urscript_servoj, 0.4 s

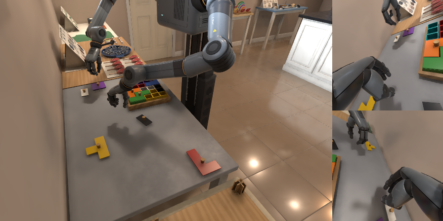R joints 25 91 -63 105 -86 14 162, 452 -302 163, 0 0 -100, 87 50 0, 15, tips 16 31 123, 25 62 125, 6 62 125, -13 40 67. L joints 42 48 -80 106 35 -33 26, 479 17 113, 1 -2 -100, -53 85 -2, 31, tips 17 -23 123, 26 -71 125, 6 -71 125, -13 -40 67. Torso joints 888. Base. Camera 801 772 674, -50 -62 -61, -77 63 0
servoj([0.4300, 1.5831, -1.1072, 1.8299, -1.4995, 0.2522, 2.8335]) # right
rq_move(214) # right
set_thumb([0.016, 0.031, 0.123]) # right
set_index([0.025, 0.062, 0.125]) # right
set_middle([0.006, 0.062, 0.125]) # right
set_ring([-0.013, 0.040, 0.067]) # right
servoj([0.7263, 0.8376, -1.4042, 1.8563, 0.6039, -0.5787, 0.4466]) # left
rq_move(172) # left
set_thumb([0.017, -0.023, 0.123]) # left
set_index([0.026, -0.071, 0.125]) # left
set_middle([0.006, -0.071, 0.125]) # left
set_ring([-0.013, -0.040, 0.067]) # left
set_torso([0.888])
set_base([0.000, 0.000, 0.0000])

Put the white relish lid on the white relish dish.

servoj([0.4300, 1.5824, -1.1072, 1.8285, -1.4978, 0.2526, 2.8314]) # right
set_thumb([0.017, 0.030, 0.123]) # right
set_middle([0.006, 0.063, 0.125]) # right
servoj([0.6804, 0.7433, -1.2231, 1.6000, 0.4802, -0.6867, 0.7545]) # left
set_thumb([0.017, -0.022, 0.123]) # left
set_index([0.026, -0.070, 0.125]) # left
set_middle([0.006, -0.071, 0.124]) # left
set_ring([-0.013, -0.040, 0.066]) # left
set_base([0.000, 0.000, -0.0003])
